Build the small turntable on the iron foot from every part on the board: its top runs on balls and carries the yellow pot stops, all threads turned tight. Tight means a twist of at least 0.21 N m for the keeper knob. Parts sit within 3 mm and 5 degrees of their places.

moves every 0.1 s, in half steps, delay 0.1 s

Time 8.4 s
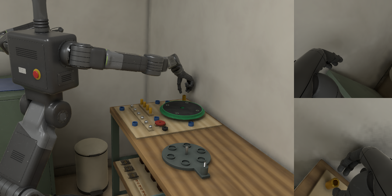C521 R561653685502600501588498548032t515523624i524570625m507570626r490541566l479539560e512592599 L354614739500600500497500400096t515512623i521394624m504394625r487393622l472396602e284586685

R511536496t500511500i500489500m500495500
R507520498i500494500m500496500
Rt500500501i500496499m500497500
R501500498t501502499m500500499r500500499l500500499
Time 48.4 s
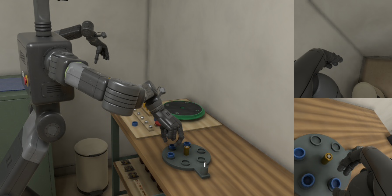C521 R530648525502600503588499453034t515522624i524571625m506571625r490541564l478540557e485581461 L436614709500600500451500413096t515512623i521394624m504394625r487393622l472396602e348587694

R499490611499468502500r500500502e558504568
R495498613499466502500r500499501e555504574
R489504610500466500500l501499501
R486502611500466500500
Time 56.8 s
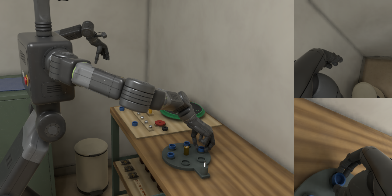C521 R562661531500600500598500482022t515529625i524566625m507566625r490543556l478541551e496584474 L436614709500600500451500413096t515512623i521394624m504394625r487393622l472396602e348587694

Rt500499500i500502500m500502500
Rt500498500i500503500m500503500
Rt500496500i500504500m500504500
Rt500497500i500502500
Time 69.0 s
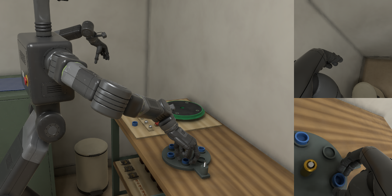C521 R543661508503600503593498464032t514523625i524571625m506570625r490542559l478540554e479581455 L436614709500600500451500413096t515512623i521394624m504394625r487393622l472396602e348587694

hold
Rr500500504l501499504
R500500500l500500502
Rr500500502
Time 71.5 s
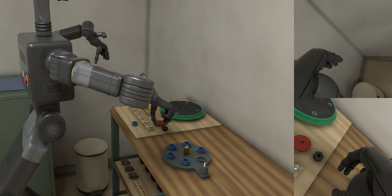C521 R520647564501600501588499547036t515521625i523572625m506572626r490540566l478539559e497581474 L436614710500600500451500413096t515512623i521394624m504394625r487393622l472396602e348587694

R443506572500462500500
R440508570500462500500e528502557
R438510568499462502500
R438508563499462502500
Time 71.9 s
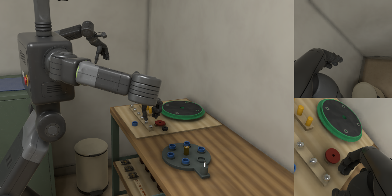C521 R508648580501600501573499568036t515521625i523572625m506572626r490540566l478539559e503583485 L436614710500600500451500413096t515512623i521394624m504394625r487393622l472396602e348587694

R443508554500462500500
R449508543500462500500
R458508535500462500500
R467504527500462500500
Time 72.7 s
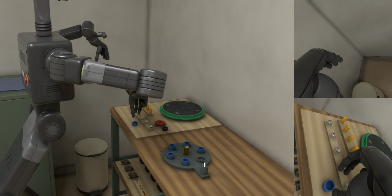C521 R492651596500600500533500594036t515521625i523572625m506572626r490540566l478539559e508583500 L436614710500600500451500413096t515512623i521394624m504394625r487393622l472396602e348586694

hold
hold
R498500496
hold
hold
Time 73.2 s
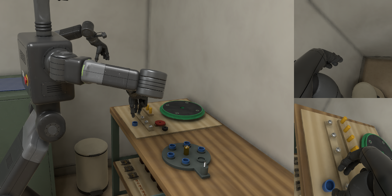C521 R491651596500600500534500594036t515521625i523572625m506572626r490540566l478539559e508583499 L436614710500600500451500413096t515512623i521394624m504394625r487393622l472396602e348586694

hold
R501514496
R502530494
R501542493
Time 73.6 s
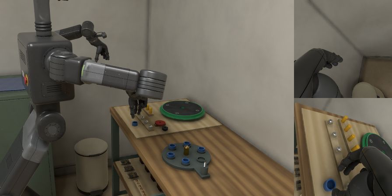C521 R491653595500600500534500594036t515521625i523572625m506572626r490540566l478539559e508584499 L436614710500600500451500413096t515512623i521394624m504394625r487393622l472396602e348586694

R501542493t500504500i500497500m500497500
R501536496t500506500i500495500m500494500
R501528498
Rt500505500i500495500m500494500
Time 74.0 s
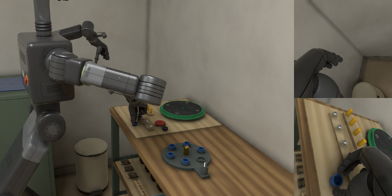C521 R492661594500600500534500594028t515525625i523568625m506568626r490540566l478539559e507589499 L436614710500600500451500413096t515512623i521394624m504394625r487393622l472396602e348586694

R501504498t500505500i500495500
R500498497500500500500t500503499i500499500m500498499
R500500497t500508498i500497499m500497498r500500498l501500498
Rt501513496i499495498m500495497r500500497
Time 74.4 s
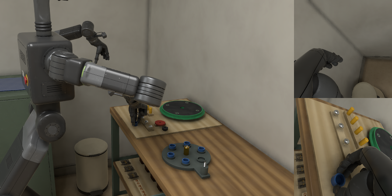C521 R491663594500600500534500594023t515528625i524566626m506565625r490540566l478539559e507590499 L436614710500600500451500413096t515512623i521394624m504394625r487393622l472396602e348586694

Ri499494498m500495498r500500497l501500497
Ri499493498m500494498r500500497
R501490498r500500497l501500498
R501474498r500500497l501501498
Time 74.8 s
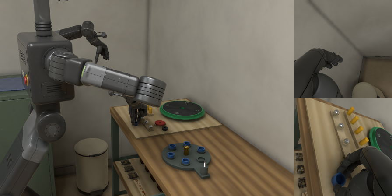C521 R491663594500600500534500594020t515530624i524566625m506564625r490540562l479539556e507590499 L436614710500600500451500413096t515512623i521394624m504394625r487393622l472396602e348586694

R504454495r500500497l500500498e504464495
R510438490t501512497l500500498
R528434479500506500500r500501497l500500498
R550444461500520500500
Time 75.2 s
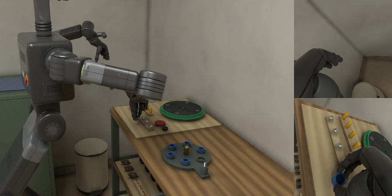C521 R493653593500600500534500594020t515529624i524566625m506564625r490540559l479540554e508584498 L436614710500600500451500413096t515512623i521394624m504394625r487393622l472396602e348586694

R569460448500530500500
R579478439500536500500r500501499l500501499
R582492433500540500500
R578498427499542502500
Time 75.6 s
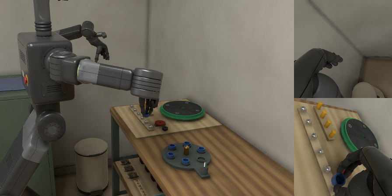C521 R507646583500600500553500585020t515529624i524566625m506564625r490541557l479540552e504579487 L436614710500600500451500413096t515512623i521394624m504394625r487393622l472396602e348586694

R574500423500542500500r499501499l500501499
R571500421500540500500
R568502421500540500500
R568502418498540499500
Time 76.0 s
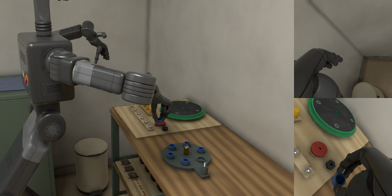C521 R521646568500600501575500566020t515529624i524566625m506564625r490542556l478542551e498579475 L436614710500600500451500413096t515512623i521394624m504394625r487393622l472396602e348586694

R566504417498540499500e472494461
R563504417500540500500e474492468
R562504416500540500500
R563504415500540500500
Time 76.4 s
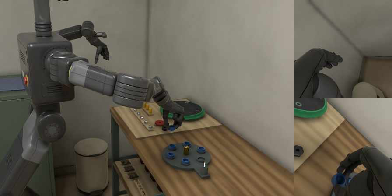C521 R534647551500600501590500543020t515529624i524566625m506564625r490542556l478542551e492578467 L436614709500600500451500413096t515512623i521394624m504394625r487393622l472396602e348587694

R560506415498540499500
R561504413498542499500
R560504415500540500500
R559504416500540500500
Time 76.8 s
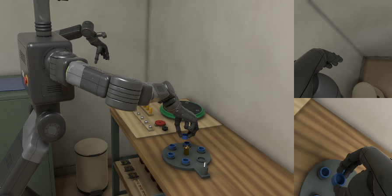C521 R547649534500600500599500516020t515529624i524566625m506564625r490542556l478542551e487578462 L436614709500600500451500413096t515512623i521394624m504394625r487393622l472396602e348587694

R554504423500540500500
R546504435500540500500
R537502445500540500500
R529502459498542499500
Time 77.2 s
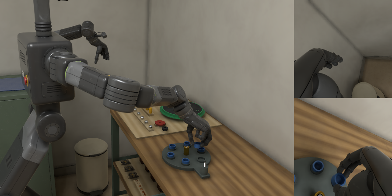C521 R557650519500600501599500488020t515529624i524566625m506564625r490542556l478542551e486578461 L436614709500600500451500413096t515512623i521394624m504394625r487393622l472396602e348587694

R519500474498532499500m500495499r500501500
R509500489
R503498497499504502500
hold
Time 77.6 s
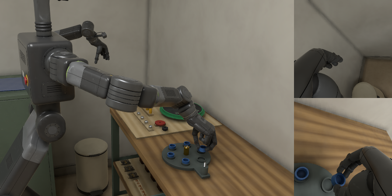C521 R560650514500600500595500470020t515529624i524566625m506564625r490543556l478542551e487579462 L436614709500600500451500413096t515512623i521394624m504394625r487393622l472396602e348587694

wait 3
R499498502
R500498503
R500498503
hold
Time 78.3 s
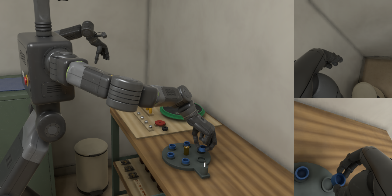C521 R560650514500600500595500470020t515529624i524566625m506564625r490543556l478542551e488579463 L436614709500600500451500413096t515512623i521394624m504394625r487393622l472396602e348587694

hold
R497514500498500499500
R497530500497500497500
R496542499497500497500e510506510
R497542500e510504510
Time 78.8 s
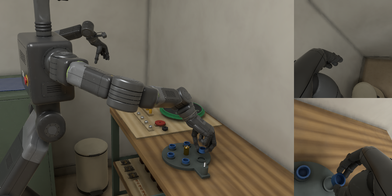C521 R560653514500600499595499470020t515529624i524566625m506564625r490543556l478542551e488580463 L436614709500600500451500413096t515512623i521394624m504394625r487393622l472396602e348587694

R498534499500500497500
R500526500t501509498i499495499m500496499
R500514500t500503500i500498500m500499500
R499506502t500499500i500501500m500501500
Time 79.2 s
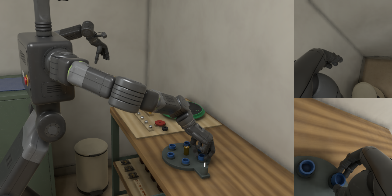C521 R560660514502600498595498470021t516529624i524566625m506564626r490543556l478542551e490581465 L436614709500600500451500413096t515512623i521394624m504394625r487393622l472396602e348587694

Rt500499500i500501500m500501500
Rt500499500i500502500m500502500
Rt500498500i500503500m500503500
Rt500496500i500504500m500505500
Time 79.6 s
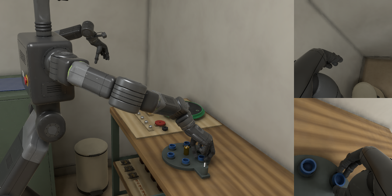C521 R560661514502600498595498470024t515527625i524567625m506565626r490543556l478542551e490581465 L436614709500600500451500413096t515512623i521394624m504394625r487393622l472396602e348587694

Ri500502500
hold
R500492500m500502500r500500503l500499501
R500474500m500501500r500500504l501498505
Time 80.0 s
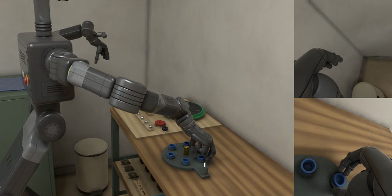C521 R560661514502600498595498470032t515524625i524571625m506570626r490543556l478542551e490581465 L436614709500600500451500413096t515512623i521394624m504394625r487393622l472396602e348587694

R496454505r500499504l500499504
R487438515r500497505l500499503
R475438534500498500500t500502500i500499500m500499500r500498506l501499505
R457452561500488500500t500506499i499497500m500497499r500499504l501499504
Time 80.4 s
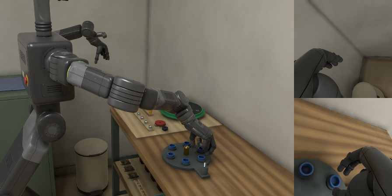C521 R559654515502600498595498470032t515523625i524570625m506571626r490542561l478540555e489579464 L436614709500600500451500413096t515512623i521394624m504394625r487393622l472396602e348587694

R442472582500480500500t500501500i500499500m500499500r500500503l501500503
R435488591500474500500i500499500m500498500
R433496593500474500500t500498500e524498528
R432498592500474500500e529498537
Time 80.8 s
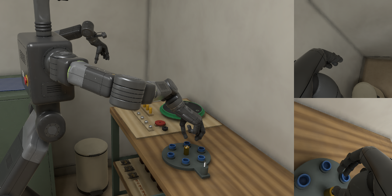C521 R549647530503600499598497481028t515526624i524569625m506569625r490540566l479539559e490579465 L436614709500600500451500413096t515512623i521394624m504394625r487393622l472396602e348587694

R435498591500476500500e532498540
R435500591501476498500
R435502591501474498500
R433506590500474500500
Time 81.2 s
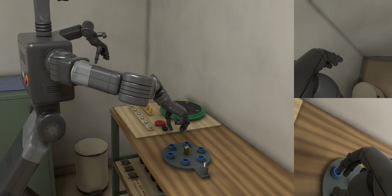C521 R535646549504600499600496499028t515525624i524568625m506568625r490540566l479539559e497579473 L436614709500600500451500413096t515512623i521394624m504394625r487393622l472396602e348587694

R433508590500476500500
R435510591502476501500
R440512585503474500500
R446514575501474498500
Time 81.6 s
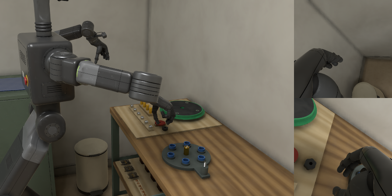C521 R522648567504600500599496516028t515525624i524568625m506568625r490540566l479539559e504581487 L436614710500600500451500413096t515512623i521394624m504394625r487393622l472396602e348587694

R450514563501474498500e518508557
R463510547501476498500
R476506532501478498500
R489504514
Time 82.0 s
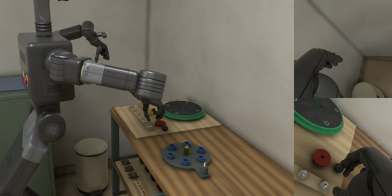C521 R512651581505600501594495533028t515525624i524568625m506568625r490540566l479539559e508583498 L436614710500600500451500413096t515512623i521394624m504394625r487393622l472396602e348587694

hold
R501498498502500501500
hold
hold
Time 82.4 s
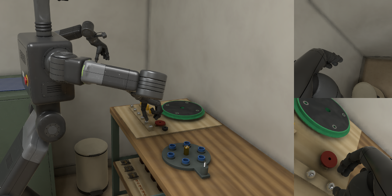C521 R511651583505600502592494538028t515525624i524568625m506568625r490540566l479539559e508584499 L436614710500600500451500413096t515512623i521394624m504394625r487393622l472396602e348587694

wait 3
R501500496
hold
hold
R498498499
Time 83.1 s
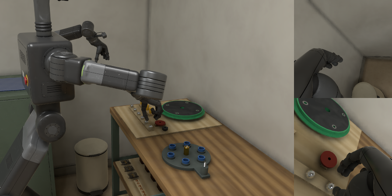C521 R511652583505600502592495538028t515525624i524568625m506568625r490540566l479539559e508584499 L436614710500600500451500413096t515512623i521394624m504394625r487393622l472396602e348587694

hold
hold
R498510496
R496526492
R496540492
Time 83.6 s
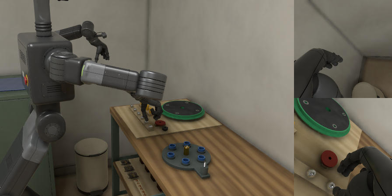C521 R511653583505600502592495538028t515525624i524568625m506568625r490540566l479539559e508584499 L436614710500600500451500413096t515512623i521394624m504394625r487393622l472396602e348587694

R498544493t500501500i500498500m500498500
R500538497t500507500i500495500m500495500
R500530497i500495500m500495500
R500516500t500504500i500495500m500495500
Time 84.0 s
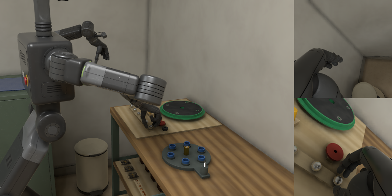C521 R510661582505600502592495538021t515529624i524565625m506565625r490540566l479539559e507589499 L436614710500600500451500413096t515512623i521394624m504394625r487393622l472396602e348587694

R500508497t500503500i500495500m500495500
Rt500499500i500499500m501500500
Rt500504499i499499499m500499499r500500499l500500499
Rt500506498i499498499m500498499r500500497l500500497
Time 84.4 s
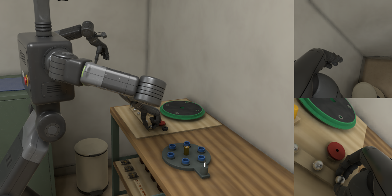C521 R510662582505600502592494538016t515530624i524562626m506561625r490540566l479539559e507590499 L436614710500600500451500413096t515512623i521394624m504394625r487393622l472396602e348587694

hold
Ri500496499r500500497l501500497
R500492497t501505499m500497499r500500497l501501498
R500476497l501501498
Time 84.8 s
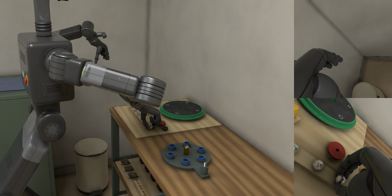C521 R510662582505600502592494538014t515532624i524562625m506561625r490540563l479539556e507590499 L436614710500600500451500413096t515512623i521394624m504394625r487393622l472396602e348587694

R504454495r500500497l500500498
R510434488
R523430469500504500500r500501497l500501498
R543440442499512502500
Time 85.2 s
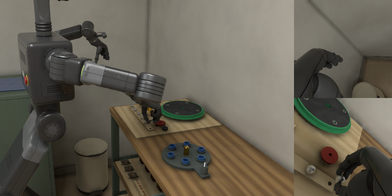C521 R511653581505600502592495538014t515532624i524561625m506560625r490540560l479540554e507586497 L436614710500600500451500413096t515512623i521394624m504394625r487393622l472396602e348587694

R558462421499520502500
R567482410500524503500
R569494407500526503500r500501499e463484425
R569500407500526503500e463486435
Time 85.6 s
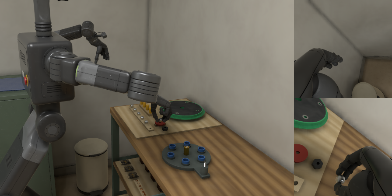C521 R523646565504600501597496525014t515532624i524561625m506560625r490541558l479541552e502580483 L436614710500600500451500413096t515512623i521394624m504394625r487393622l472396602e348587694

R569502407500526500500
R569504407499526502500
R569506407499524502500
R568506408499524502500
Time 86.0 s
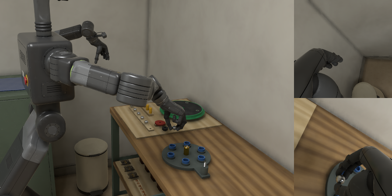C521 R537647546503600501600497507014t515532624i524561625m506560625r490542557l479541552e494578470 L436614709500600500451500413096t515512623i521394624m504394625r487393622l472396602e348587694

R568506408500524500500
R567504410500526500500
R563504415499526502500
R559504422499526502500
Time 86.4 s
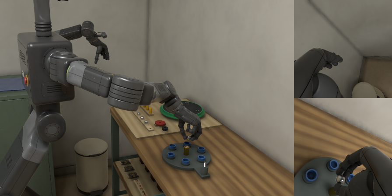C521 R550648528502600500599498490014t515532624i524561625m506560625r490542557l479541552e488578463 L436614709500600500451500413096t515512623i521394624m504394625r487393622l472396602e348587694

R549504434500524503500
R538504448502524501500
R525502466500522500500
R513500485
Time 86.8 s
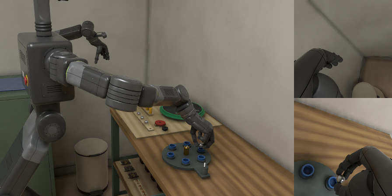C521 R559650515500600500596500473014t515532624i524561625m506560625r490542557l479541552e487579462 L436614709500600500451500413096t515512623i521394624m504394625r487393622l472396602e348587694

hold
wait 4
R499498502
hold
hold
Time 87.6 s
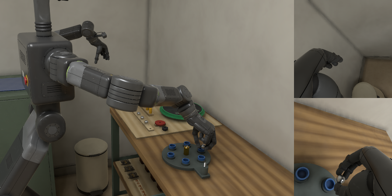C521 R560650514500600500595500470014t515532624i524561625m506560625r490542557l479541552e488579463 L436614709500600500451500413096t515512623i521394624m504394625r487393622l472396602e348587694

hold
R500512500e505496504
R497524500
R497532500
R497534500
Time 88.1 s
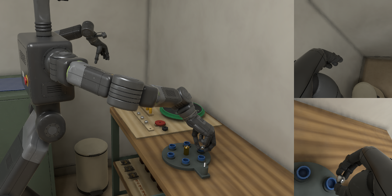C521 R560652514500600500595500470014t515532624i524561625m506560625r490542557l479541552e488578463 L436614709500600500451500413096t515512623i521394624m504394625r487393622l472396602e348587694

R500528500
R498520499t501504499i499498499m500499500
R500510500t500501500i500499500
R500504500t500499500i500501500m500501500
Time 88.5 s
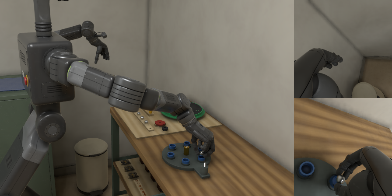C521 R560658514500600500595500470014t515532624i524561625m506561625r490542557l479541552e489580464 L436614709500600500451500413096t515512623i521394624m504394625r487393622l472396602e348587694

Rt500499500i500501500m500501500
Rt500498500i500502500m500502500
Rt500498500i500502500m500502500
Ri500502500m500503500r500499502l500499501
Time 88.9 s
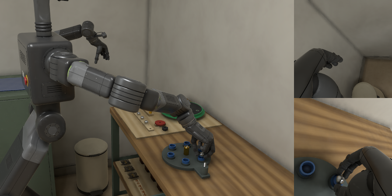C521 R560659514500600500595500470017t515530624i524563625m506562625r490542557l479541552e489580465 L436614709500600500451500413096t515512623i521394624m504394625r487393622l472396602e348587694

Ri500502500r500499504l500498503
R500496500t500499500m500502500l500499505
R500480500
R497462503r500500502l500500503
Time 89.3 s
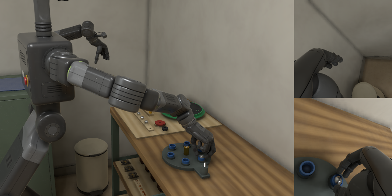C521 R560658514500600500595500470021t515529624i524565625m506565625r490541561l478539555e489580465 L436614709500600500451500413096t515512623i521394624m504394625r487393622l472396602e348587694

R488446518r500500502
R475442536t500497500i500503500m500503500l500500502
R458458564500492500500r500500502
R447478583500484500500r500500502l501500501
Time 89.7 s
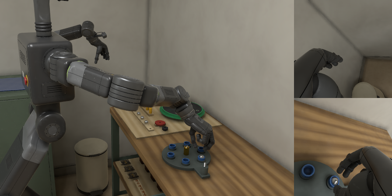C521 R557650518500600500595500470024t515528624i524566625m506566625r490541563l478539558e488578463 L436614709500600500451500413096t515512623i521394624m504394625r487393622l472396602e348587694

R438494594500480500500
R437496595500480500500r500499502e529496534
R437498595500478497500
R438496594500478497500
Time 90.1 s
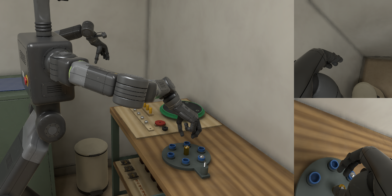C521 R546647535501600500598499482028t515525624i524568625m506568625r490541565l479539560e493578468 L436614709500600500451500413096t515512623i521394624m504394625r487393622l472396602e348587694

R435500594500480500500
R437500595500480500500
R437502595501478498500e538504570
R437502595501478498500
